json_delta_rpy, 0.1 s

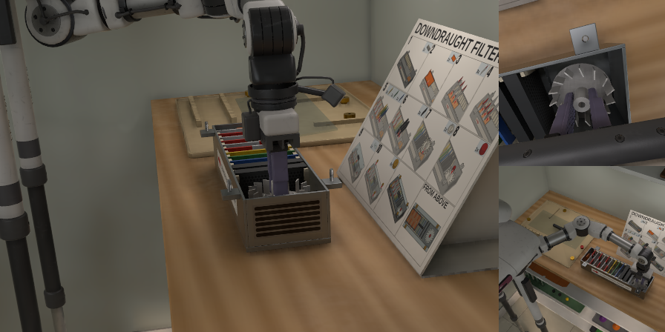R 566 -538 871, 0 0 -100, 0 -100 0, 21. Base. Camera 393 -1544 1232, 12 94 -30, 99 -15 -6

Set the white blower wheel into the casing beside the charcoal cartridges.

{"arm": {"position": {"x": 0.1, "y": 0.0, "z": -2.4}, "grip": 0.00}}
